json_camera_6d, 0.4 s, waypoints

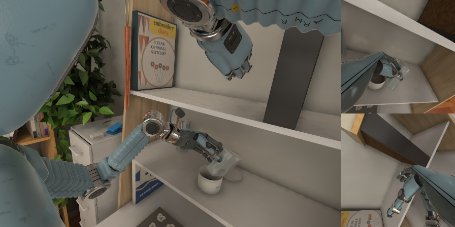R 113 -162 397, -30 -35 89, 83 37 43, 108, tips 16 23 126, 25 155 127, 7 155 127, -11 156 122, -28 156 103. L 158 148 528, 55 69 -47, -64 -1 -77, 0, tips 19 -84 125, 25 -99 125, 5 -96 122, -11 -109 123, -27 -112 106. Camera 478, 6 -95 -29
{"right": {"position": [0.113, -0.162, 0.397], "rotation": [0.474, -0.863, -0.178, 0.827, 0.366, 0.427], "gripper": 0.108, "thumb": [0.016, 0.023, 0.126], "index": [0.025, 0.155, 0.127], "middle": [0.007, 0.155, 0.127], "ring": [-0.011, 0.156, 0.122], "little": [-0.028, 0.156, 0.103]}, "left": {"position": [0.158, 0.148, 0.528], "rotation": [0.535, -0.724, -0.435, -0.641, -0.013, -0.767], "gripper": 0.000, "thumb": [0.019, -0.084, 0.125], "index": [0.025, -0.099, 0.125], "middle": [0.005, -0.096, 0.122], "ring": [-0.011, -0.109, 0.123], "little": [-0.027, -0.112, 0.106]}}

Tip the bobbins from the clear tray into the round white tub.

{"right": {"position": [0.112, -0.162, 0.397], "rotation": [0.473, -0.863, -0.177, 0.827, 0.366, 0.426], "gripper": 0.108, "thumb": [0.016, 0.023, 0.126], "index": [0.025, 0.155, 0.127], "middle": [0.007, 0.155, 0.127], "ring": [-0.011, 0.156, 0.122], "little": [-0.028, 0.156, 0.103]}, "left": {"position": [0.137, 0.141, 0.547], "rotation": [0.359, -0.878, -0.316, -0.717, -0.042, -0.696], "gripper": 0.000, "thumb": [0.021, -0.102, 0.116], "index": [0.023, -0.088, 0.121], "middle": [0.005, -0.089, 0.119], "ring": [-0.011, -0.109, 0.122], "little": [-0.027, -0.112, 0.106]}}
